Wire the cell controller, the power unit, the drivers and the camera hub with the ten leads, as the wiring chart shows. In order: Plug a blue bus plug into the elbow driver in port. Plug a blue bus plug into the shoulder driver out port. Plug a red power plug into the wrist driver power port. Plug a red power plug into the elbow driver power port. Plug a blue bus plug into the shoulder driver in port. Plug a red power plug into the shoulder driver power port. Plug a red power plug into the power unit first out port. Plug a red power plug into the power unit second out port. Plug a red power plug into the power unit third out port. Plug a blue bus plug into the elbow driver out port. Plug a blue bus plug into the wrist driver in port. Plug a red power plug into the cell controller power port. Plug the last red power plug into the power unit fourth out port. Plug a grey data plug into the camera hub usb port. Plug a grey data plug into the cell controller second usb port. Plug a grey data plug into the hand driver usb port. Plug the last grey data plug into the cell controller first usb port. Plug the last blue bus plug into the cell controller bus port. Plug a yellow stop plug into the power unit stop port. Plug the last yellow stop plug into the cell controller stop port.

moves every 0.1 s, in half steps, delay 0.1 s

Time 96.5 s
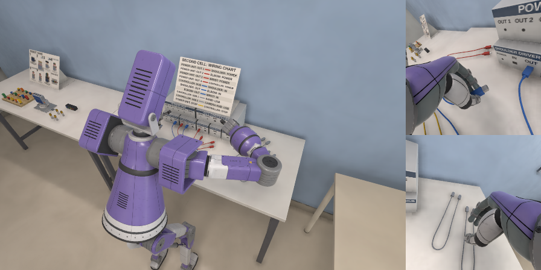C544 R555732474498600510590498544025t515526625i524567625m507567625r490540566e562679388 L422759543508599509563502422010t515466624i524441625m506441625r490457556e363711491

B517485499
hold
hold
hold
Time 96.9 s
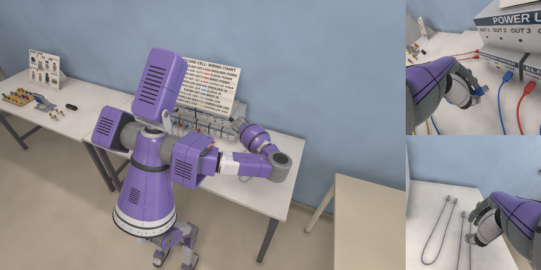C544 R560731476498600509590498544025t515526625i524567625m507567625r490540566e568679390 L427759545507599509563502422009t515466624i525441625m506442625r490457556e369711493

hold
hold
L502500501
hold
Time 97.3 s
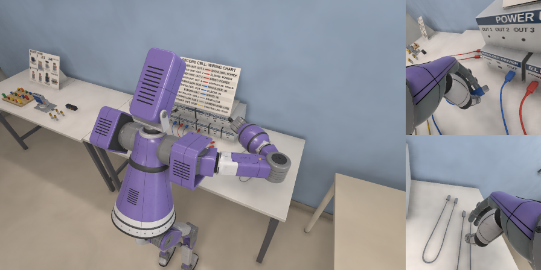C544 R560731476498600510590498544025t515526625i524567625m507567625r490540566e567679390 L427759545508599509563502422009t515466624i525441625m506442625r490457556e369711493

hold
hold
L500500500500496500500
L499498502500492500500
